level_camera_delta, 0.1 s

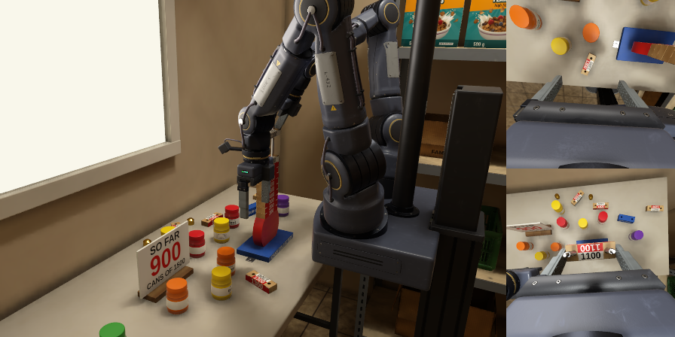R 54 253 1176, -38 90 20, 46 0 89, 90. L 11 405 975, 0 100 0, 46 0 89, 107. Base. Camera 626, 0 30 95, 100 -1 0

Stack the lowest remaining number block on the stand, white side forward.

R500522500502499505495 L500500500 B500500500
